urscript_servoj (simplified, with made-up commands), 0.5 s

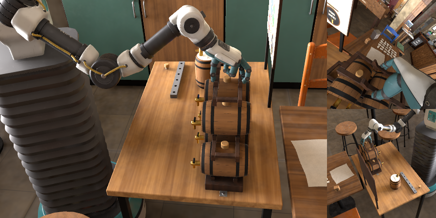R joints 43 20 80 8 -87 15, 608 -411 311, 1 1 -100, 93 -36 1, 79, tips 15 2 125, 23 97 127, 6 95 125, -10 43 56, -22 42 51. Torso joints 428. Base. Camera 278 -1294 918, 10 79 -60, 97 -20 -10
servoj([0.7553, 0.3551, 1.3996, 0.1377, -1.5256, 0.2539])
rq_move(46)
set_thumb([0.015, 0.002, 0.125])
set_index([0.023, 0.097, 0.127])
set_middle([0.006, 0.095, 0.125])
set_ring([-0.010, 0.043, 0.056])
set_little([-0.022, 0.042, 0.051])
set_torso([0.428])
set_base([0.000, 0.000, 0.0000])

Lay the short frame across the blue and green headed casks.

servoj([0.6686, 0.3679, 1.4156, 0.1706, -1.4426, 0.2857])
rq_move(86)
set_thumb([0.016, 0.029, 0.124])
set_index([0.023, 0.088, 0.128])
set_middle([0.006, 0.077, 0.123])
set_ring([-0.010, 0.044, 0.055])
set_little([-0.021, 0.042, 0.051])
set_base([0.000, 0.000, -0.0001])
